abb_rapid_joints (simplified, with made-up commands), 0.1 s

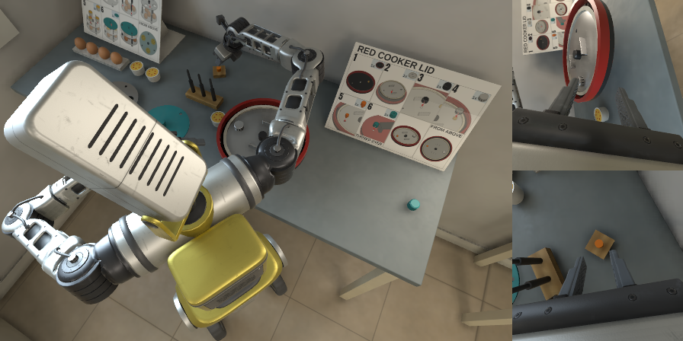R joints 92 56 -102 69 -85 51 -1, 615 -389 100, 48 12 -87, 24 -97 0, 38. L joints 66 29 -81 117 -85 41 -119, 296 -113 142, -21 -85 -49, 12 48 -87, 58. Torso joints 430. Base. Camera -228 -3 957, 40 -24 -89, -56 -83 -3
T_ROB_R: MoveAbsJ [91.8,56.0,-101.8,69.4,-84.8,50.9,-0.9], v10, fine, tool0;
T_ROB_R: g_MoveTo 37.5;
T_ROB_L: MoveAbsJ [65.8,28.7,-80.6,117.0,-84.7,40.5,-119.1], v10, fine, tool0;
T_ROB_L: g_MoveTo 57.5;
Set_torso [430.2];
Set_base [0.0,0.0,0.0];

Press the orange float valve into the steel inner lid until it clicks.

T_ROB_L: MoveAbsJ [65.7,28.7,-80.7,116.9,-84.7,40.5,-119.2], v10, fine, tool0;
